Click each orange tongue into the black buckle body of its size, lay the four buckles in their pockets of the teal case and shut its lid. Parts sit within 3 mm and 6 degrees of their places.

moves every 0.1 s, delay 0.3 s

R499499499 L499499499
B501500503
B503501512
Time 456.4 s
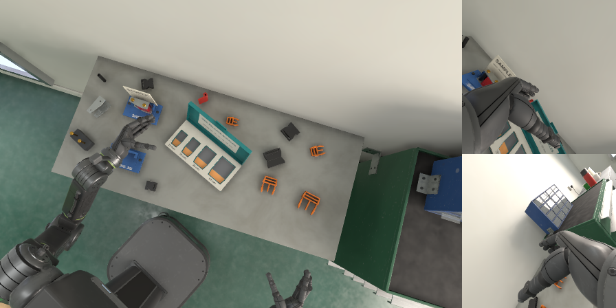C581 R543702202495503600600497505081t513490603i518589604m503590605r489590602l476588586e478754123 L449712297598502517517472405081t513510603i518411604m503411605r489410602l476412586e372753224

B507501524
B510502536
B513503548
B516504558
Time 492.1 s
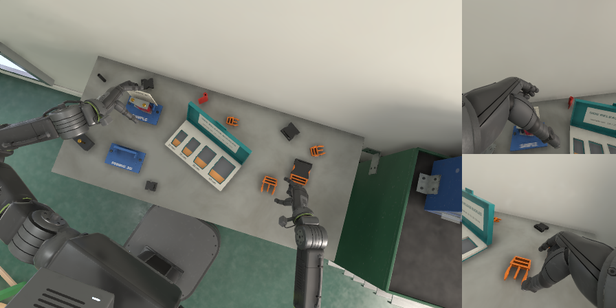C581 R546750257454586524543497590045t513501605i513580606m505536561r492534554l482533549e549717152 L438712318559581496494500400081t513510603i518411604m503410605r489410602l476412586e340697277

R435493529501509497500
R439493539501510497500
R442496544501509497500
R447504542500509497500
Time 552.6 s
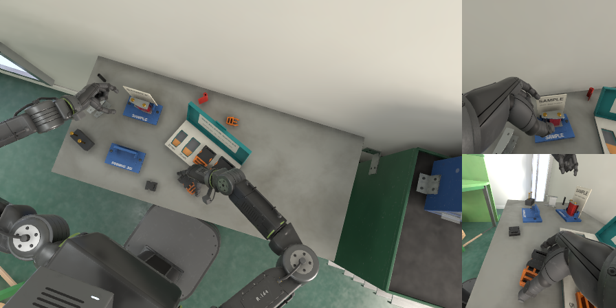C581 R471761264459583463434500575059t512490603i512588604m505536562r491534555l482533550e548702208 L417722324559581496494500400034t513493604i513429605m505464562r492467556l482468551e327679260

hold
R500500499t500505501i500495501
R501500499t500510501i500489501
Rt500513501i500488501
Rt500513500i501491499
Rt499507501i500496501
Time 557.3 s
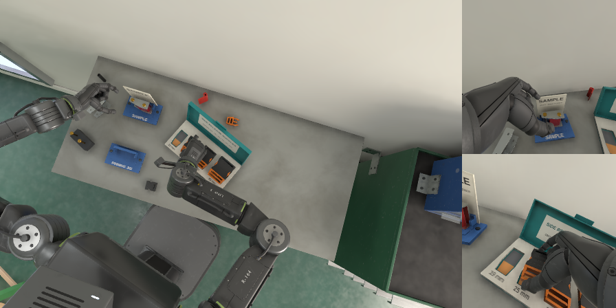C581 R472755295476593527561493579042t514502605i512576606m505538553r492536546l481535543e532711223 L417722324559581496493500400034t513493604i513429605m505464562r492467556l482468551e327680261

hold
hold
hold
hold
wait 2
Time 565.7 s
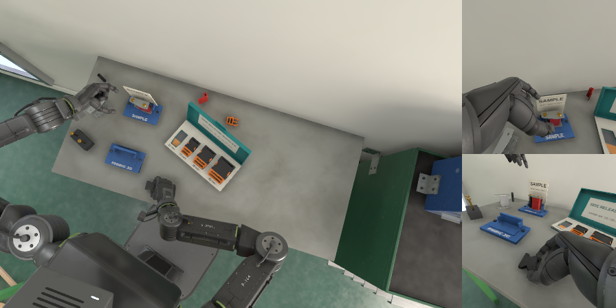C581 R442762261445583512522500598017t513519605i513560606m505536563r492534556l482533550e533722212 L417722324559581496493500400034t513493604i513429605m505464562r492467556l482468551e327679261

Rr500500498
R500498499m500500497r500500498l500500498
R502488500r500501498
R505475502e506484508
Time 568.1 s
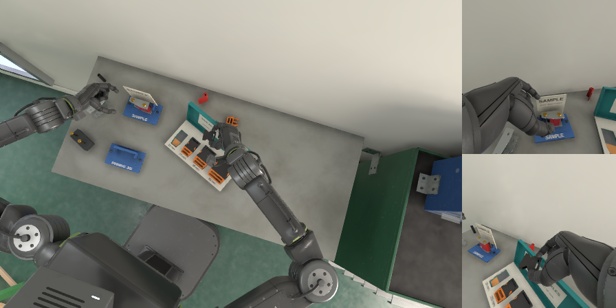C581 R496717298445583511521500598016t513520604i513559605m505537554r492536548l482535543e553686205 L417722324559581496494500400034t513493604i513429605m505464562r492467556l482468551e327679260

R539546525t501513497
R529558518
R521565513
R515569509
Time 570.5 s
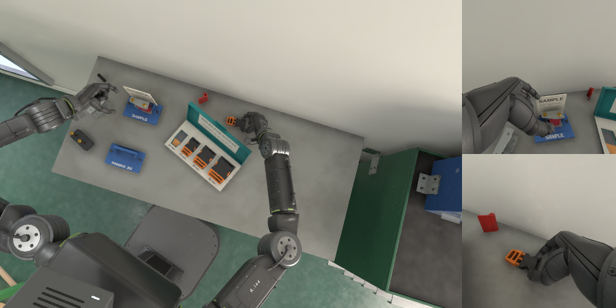C581 R518762317445583511521500598015t512520604i513558605m505537554r492536548l481535544e538710217 L417722324559581496493500400034t513493604i513429605m505464562r492467556l482468551e327679260

Rm500501500
hold
R500499498
R506492496501499503500
R515485492502498507500t501511498i501489498r500501499
R527481483502495509500t501507499i500494499
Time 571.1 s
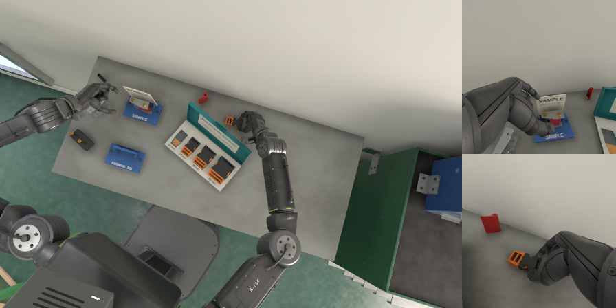C581 R516762318445583511521500598016t512520604i513558605m505538553r492536548l481535543e538710217 L417722324559581496493500400034t513493604i513429605m505464562r492467556l482468551e327679260

R537482474502492508500t501505499i500495499m500499501r500500501
R543486466501489505500t501506499i501494499l501499501
R545492462501487503500t501508498i501492498
R543496460500485501500t501509498i501491498
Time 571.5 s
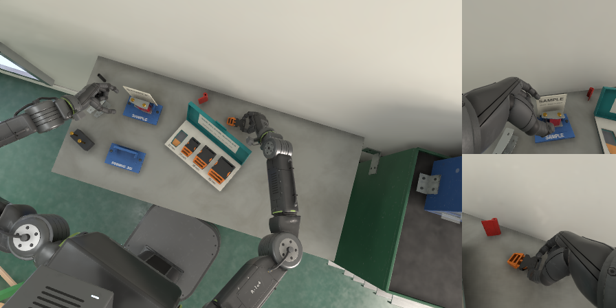C581 R520759316440580511519500598016t512520604i513559605m505538553r492536547l481535543e539710215 L417722324559581496493500400034t513493604i513429605m505464562r492467556l482468551e327679260

R542499458500485501500t501511498i501489498r500500499l500501499
R540501456500485500500t501512497i502488497m500501499e509493492
R538503455500485500500t501513497i502487497
R535508457500486497500
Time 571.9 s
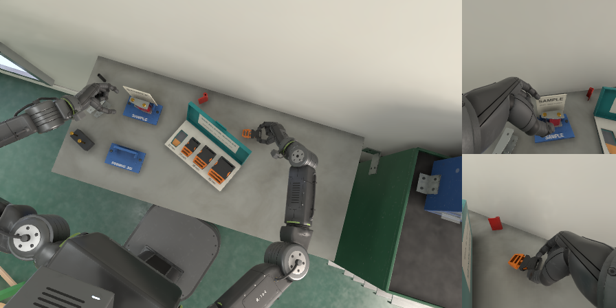C581 R534756305436577504506500600016t513520604i513559605m505537554r492536548l482534544e543711209 L417722324559581496493500400034t513493604i513429605m505464562r492467556l482468551e327679260

R530513461501488494500
R521516471501491492500
R513516481501494492500
R506511490500497494500t501509498i501491498
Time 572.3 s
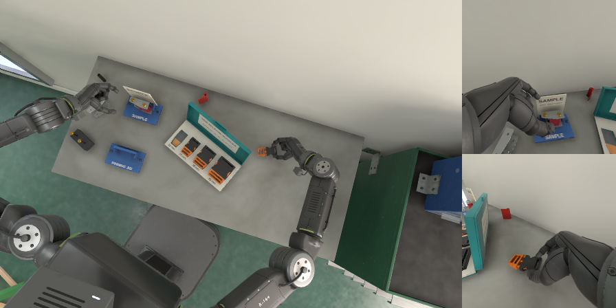C581 R547757291437577493489500599016t513520604i513558605m505538553r492536547l482535543e546709206 L417722324559581496493500400034t513493604i513429605m505464562r492467556l482468551e327679260

Rt500505499i500495499
Rm500499501r500500501l500499501
Rt500506499i501493499m500499502
Rt500507498i501492498
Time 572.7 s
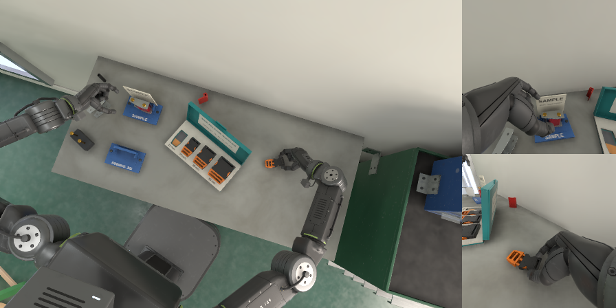C581 R553762283444582489481500598016t513520604i513559605m505538553r492536547l482535543e547710204 L417722324559581496493500400034t513493604i513429605m505464562r492467556l482468551e327679260

Rt500509498i501490498m500501500
Rt500504499i501495499m500500499
Rt500500501i500501500
R500499499t500499500
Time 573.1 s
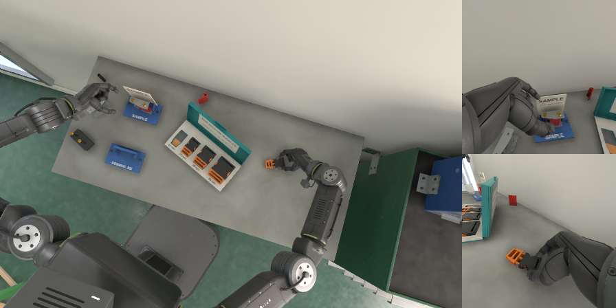C581 R553762283445583489481500598016t513520604i513559605m505537555r492536548l482534544e547710203 L417722324559581496493500400034t513493604i513429605m505464562r492467556l482468551e327679260

Rt500498500i500502500
Rt500497500i500502500
Rt500497500i500503500
R499498498500502500500t500492500i500508500m500499504r500499502l500499502
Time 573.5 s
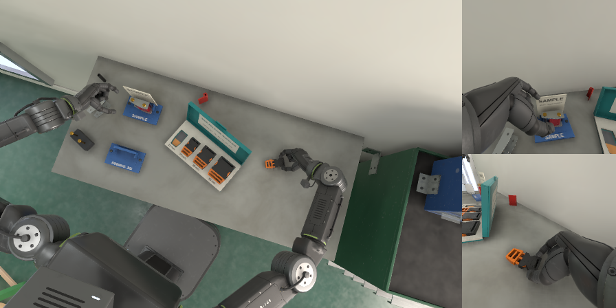C581 R553762283445583489481500598018t514518604i513561605m505537554r492536548l482534544e547710203 L417722324559581496493500400034t513493604i513429605m505464562r492467556l482468551e327679260

R499496498500506500500t499487500i499513500m500499506r500499504l501498502
R500492498500511500500t499483500i500516500m500499506l501499504
R500489498501517500500t499482500i500517500m500500505r500500503
R499487497501521500500
R498488496501523501500r500500502l500500502
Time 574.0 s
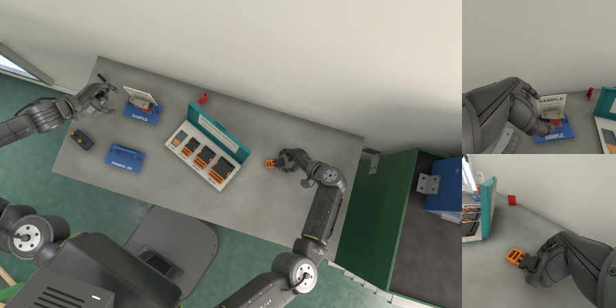C581 R553762283445583490483501599030t513510605i513569606m505536557r492535550l482533545e548710202 L417722324559581496493500400034t513493604i513429605m505464562r492467556l482468551e327679260

R497490496500523501500e512492465
R496493496500523501500
R495495496500523501500r500499501l500500501
R494497496501524501500
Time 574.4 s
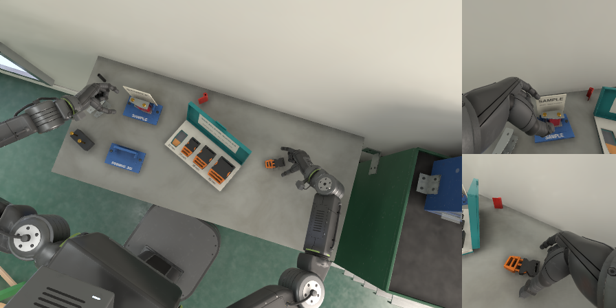C581 R553758283445583502504500600055t512493604i513585605m505536562r492535553l482533548e553709191 L417722324559581496493500400034t513493604i513429605m505464562r492467556l482468551e327679260

R493497496501524500500
R493497496501523500500
R493497496501523501500
R492498496500523501500
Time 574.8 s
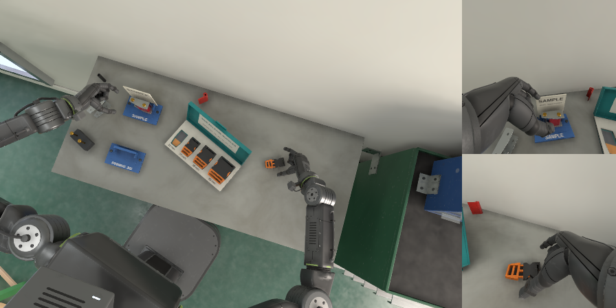C581 R552757282447583516530501595056t512493604i513586605m505536562r492534555l482533550e556706181 L417722324559581496493500400034t513493604i513429605m505464562r492467556l482468551e327679260

R492497497500523501500
R493497498501524501500
R494497497501524500500e496512495
R495497497501525500500
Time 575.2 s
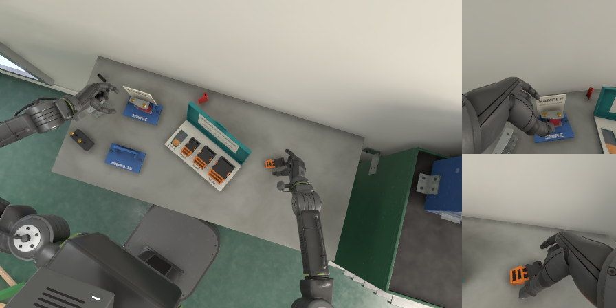C581 R550756282453583530554500584056t512493604i513586605m505536562r492534555l482533550e558703176 L417722324559581496493500400034t513493604i513429605m505464562r492467556l482468551e327679260

R494498498501524500500
R494499498501524500500
R494501498501524500500
R495502498500524500500
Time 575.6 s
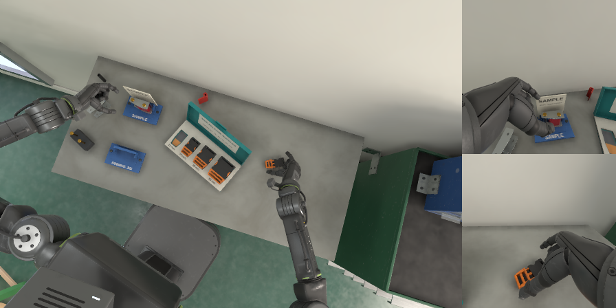C581 R548756281461583540572501570056t512493604i513586605m505536562r492534555l482533550e557707174 L417722324559581496493500400034t513493604i513429605m505464562r492467556l482468551e327679260

R496504498500524500500
R497507498500522500500
R497508498500519500500
R498508499500515500500
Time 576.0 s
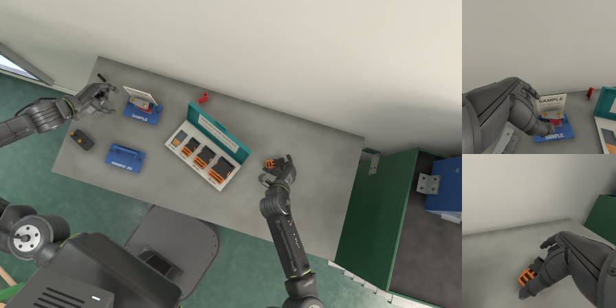C581 R546756281475582551590500545056t512493604i513586605m505536562r492534555l482533550e554713175 L417722324559581496493500400034t513493604i513429605m505464562r492467556l482468551e327679260

R499505499500510500500
hold
hold
R500500499500501500500
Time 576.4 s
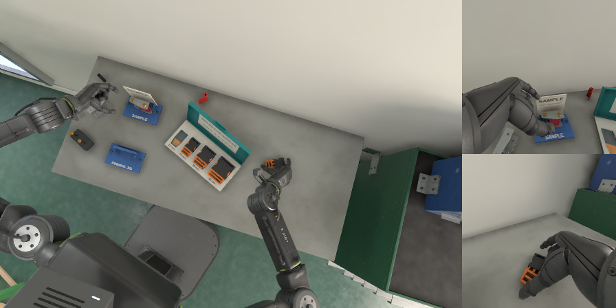C581 R546758281486582555597500523056t512493604i513586605m505536562r492534555l482533550e551718179 L417722324559581496493500400034t513493604i513429605m505464562r492467556l482468551e327679261

hold
hold
R500507500
R500512500e498502502
R500512500
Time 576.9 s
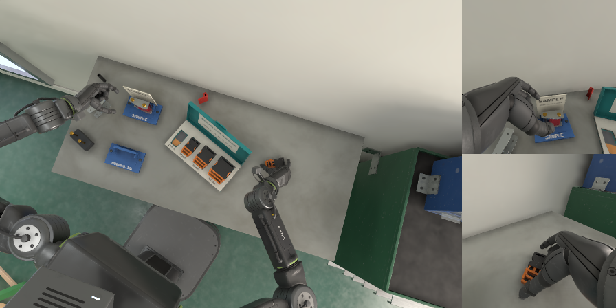C581 R546759281489582555598501518056t512493604i513586605m505536562r492534555l482533550e550719180 L417722324559581496493500400034t513493604i513429605m505464562r492467556l482468551e327679260

hold
hold
hold
hold
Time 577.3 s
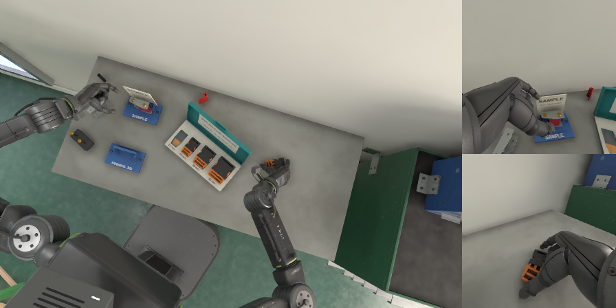C581 R546762281489583555598500518056t512493604i513586605m505536562r492534555l482533550e549720181 L417722324559581496493500400034t513493604i513429605m505464562r492467556l482468551e327679260

R501500498t500507500i500492500
Rt500512500i500487500
Rt500512500i500487500
Rt500512500i500493500
Rt499503500i499498500
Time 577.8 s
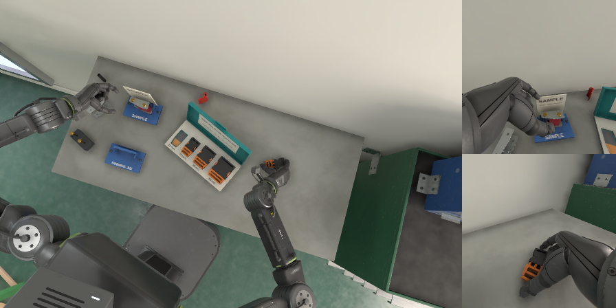C581 R546762281489583555598500518050t513496605i513581605m505536562r492534555l482533550e549720181 L417722324559581496493500400034t513493604i513429605m505464562r492467556l482468551e327679260

Rt500515500i501484500m500500499l500500499
Rt501529496i502469495m500500498r500500498l500500498
Rt502541491i504459489m500500497l501500498
Rt502541490m500500497r500500497l501500498
Ri505460488m500500497l501500498
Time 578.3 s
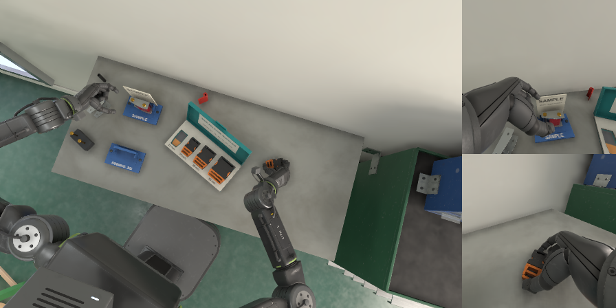C581 R546762281489582555598500518039t513504604i513575605m505536562r492534555l482533550e549720181 L417722324559581496493500400034t513493604i513429605m505464562r492467556l482468551e327679261

R500501498500501500500i505460488m500500497r500500498l500500498
Rr500500498l500500498
Rt502538490i506461489m500500497r500500498l500500498
R500501499500500500500t501534492i498465491r500500498
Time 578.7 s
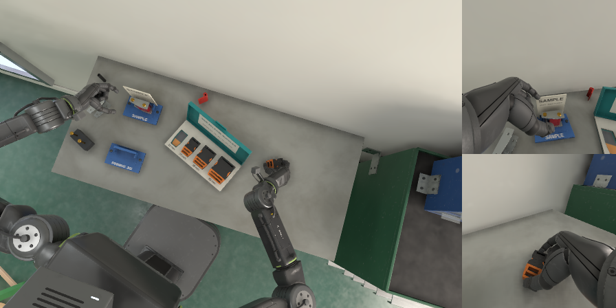C581 R546762281490582556598500519035t513506605i510572605m505536558r492534552l483533547e549720181 L417722324559581496493500400034t513493604i513429605m505464562r492467556l482468551e327679261

Rt502530494i496468493m500500498r499500498l500501498
Rt502527496i499471495m500501498r499501498
Rt499497500i499503500m500500508r499502505l499501504
R500500499t499491500i500510500r500500507l500499506
